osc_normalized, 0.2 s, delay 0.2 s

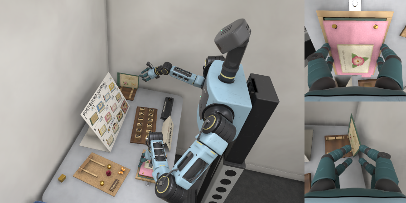R 501 -525 164, 75 -27 -61, -19 -96 21, 16, tips 19 -16 131, 19 16 131, -19 16 131, -19 -15 131. L 297 115 32, -1 -1 -100, 100 0 -1, 111, tips 18 64 131, 19 -64 131, -19 -64 131, -19 64 131. Base. Camera 254 830 1083, 9 -76 -64, -98 -19 9

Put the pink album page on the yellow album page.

[0.000, 0.000, 0.000, 0.000, 0.000, 0.000, 0.71, 0.000, 0.000, 0.000, 0.000, 0.000, 0.000, 0.000, 0.000, 0.000, 0.000, 0.000, 0.000, 0.001, -0.011, -0.019, 0.000, 0.000, 0.000, -0.73, 0.000, 0.000, 0.000, 0.000, 0.000, 0.000, 0.000, 0.010, 0.001, 0.000, 0.000, 0.000, 0.000, 0.000, 0.000]
